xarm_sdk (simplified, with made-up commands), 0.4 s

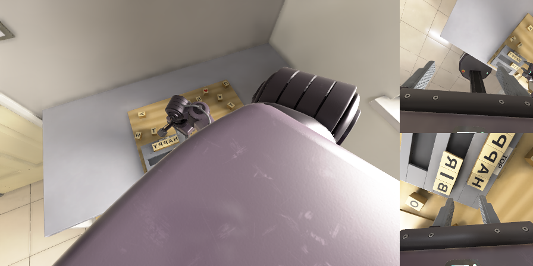R 364 -256 72, 0 0 -100, 100 3 0, 44. L 545 192 542, 0 0 -100, 0 -100 0, 110. Base. Head -50 64. Camera 95 -48 759, 28 -34 -90, -77 -64 0
right.set_servo_cartesian([364.4, -256.3, 72.3, 179.9, 0.0, 91.7])
right.set_gripper_position(340)
left.set_servo_cartesian([545.2, 192.3, 541.7, -180.0, 0.1, 0.0])
left.set_gripper_position(850)
base.move(0.0, 0.0, 0.0)
head.move(-50.3, 63.5)

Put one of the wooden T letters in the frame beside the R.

right.set_servo_cartesian([393.7, -346.7, 71.4, 179.9, 0.2, 132.6])
left.set_servo_cartesian([545.4, 191.8, 541.7, -180.0, 0.0, 0.0])
base.move(0.1, 0.1, 0.0)
head.move(-50.1, 63.5)
